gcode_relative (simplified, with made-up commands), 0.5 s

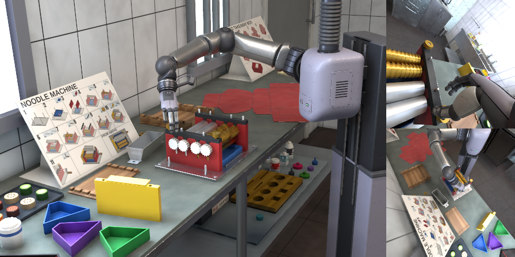R 541 -74 137, 0 0 -100, 19 98 0, 37, tips 17 9 105, 20 59 105, 5 59 105, -8 36 47. Base. Camera 866 1461 714, -23 -91 -35, -97 26 -3

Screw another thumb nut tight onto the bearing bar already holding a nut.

G91 G1 X19.5 Y-7.0 Z0.1 A-0.2 B0.1 C11.6 S22.5
M100 (thumb) -2.1 5.3 -1.1
M100 (base) -0.4 0.1 0.0
